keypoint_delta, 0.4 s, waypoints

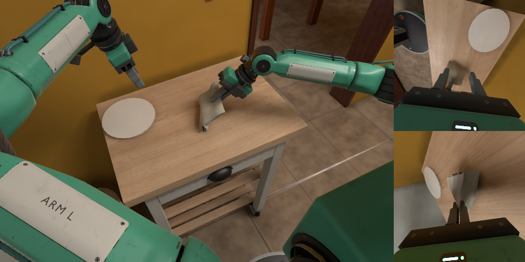R 21 651 646, -71 71 -4, 71 71 5, 4. L -195 465 561, 23 97 11, -41 0 91, 50. Camera 1620, -5 79 62, 100 6 0

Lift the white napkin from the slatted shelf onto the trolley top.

R539544503505503499498496499 L500500500
